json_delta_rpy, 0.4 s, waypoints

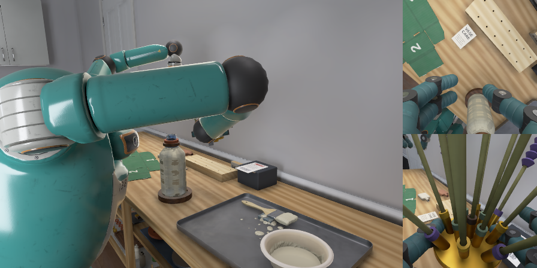R 442 238 248, 29 93 -22, 95 -26 14, 71, tips 0 -39 147, 12 67 147, -12 32 147. L 353 509 323, -1 0 -100, 92 -40 -1, 30, tips 0 24 146, 12 -22 147, -12 -23 147. Base. Camera 211 -711 447, 20 96 -21, 98 -21 -3

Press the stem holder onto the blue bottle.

{"right": {"position": {"x": -37.0, "y": 22.4, "z": 122.0}, "rotation": {"roll": -0.2, "pitch": -0.2, "yaw": 15.1}, "grip": 0.45, "thumb": {"thumb_x": 0.0, "thumb_y": 10.1, "thumb_z": -1.2}, "index": {"index_x": 0.0, "index_y": 0.8, "index_z": -0.2}, "middle": {"middle_x": 0.0, "middle_y": -14.9, "middle_z": -2.7}}, "left": {"position": {"x": 0.0, "y": -0.1, "z": -0.1}, "thumb": {"thumb_x": 0.0, "thumb_y": 0.0, "thumb_z": 0.1}, "index": {"index_x": 0.0, "index_y": 0.1, "index_z": 0.1}, "middle": {"middle_x": 0.0, "middle_y": -0.2, "middle_z": 0.0}}}
